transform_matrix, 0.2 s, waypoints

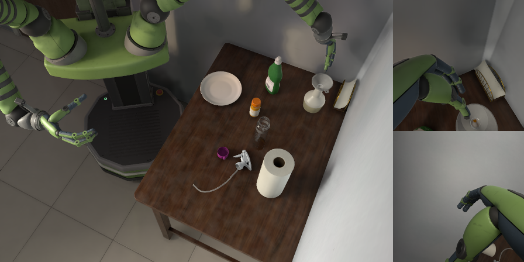R 571 -2 505, -20 97 15, 98 20 0, 118, tips 15 -28 141, 23 110 144, 6 110 144. L 285 920 223, 42 3 -91, 75 -57 33, 32, tips 15 -18 147, 23 -64 144, 6 -65 143. Camera 1227 278 1487, -49 4 -87, 13 99 -3
right matrix: 0.027 0.980 -0.196 0.571 -0.148 0.198 0.969 -0.002 0.989 0.003 0.151 0.505; gripper: 0.118; thumb: 0.015 -0.028 0.141; index: 0.023 0.110 0.144; middle: 0.006 0.110 0.144
left matrix: 0.508 0.752 0.419 0.285 0.820 -0.572 0.032 0.920 0.264 0.327 -0.907 0.223; gripper: 0.032; thumb: 0.015 -0.018 0.147; index: 0.023 -0.064 0.144; middle: 0.006 -0.065 0.143

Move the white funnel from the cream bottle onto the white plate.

right matrix: 0.025 0.980 -0.196 0.571 -0.149 0.198 0.969 -0.002 0.989 0.005 0.151 0.505
left matrix: 0.510 0.751 0.419 0.292 0.818 -0.574 0.033 0.919 0.265 0.326 -0.907 0.207; gripper: 0.026; thumb: 0.014 -0.019 0.147; index: 0.023 -0.063 0.144; middle: 0.006 -0.063 0.143
